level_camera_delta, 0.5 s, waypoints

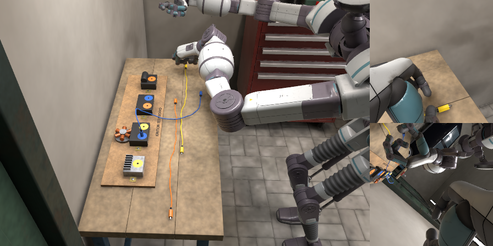R -93 698 1530, -73 -26 -63, 66 -1 -76, 11, tips 24 36 133, 26 81 135, 9 54 93. L 10 930 1421, -3 93 36, 100 4 -1, 10, tips 24 -36 133, 26 -80 135, 8 -54 93. Base. Camera 972, 1 68 73, 100 -1 0

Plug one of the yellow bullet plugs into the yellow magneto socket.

R500500500t500500500i499501500m500500500 L501546524500503500501t500500501i500500500m499500500 B500500500
